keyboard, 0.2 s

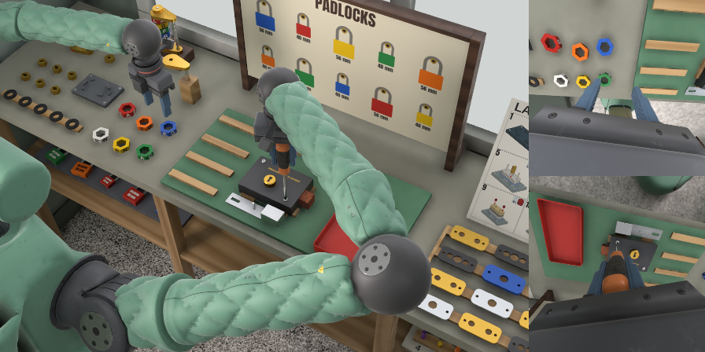R -28 1165 1027, 0 100 0, -99 0 15, 29. L -336 1208 1257, 0 100 0, 74 0 -67, 56. Camera 1361, -5 76 64, 100 6 0

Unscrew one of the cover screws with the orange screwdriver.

R> w1 q23 x28
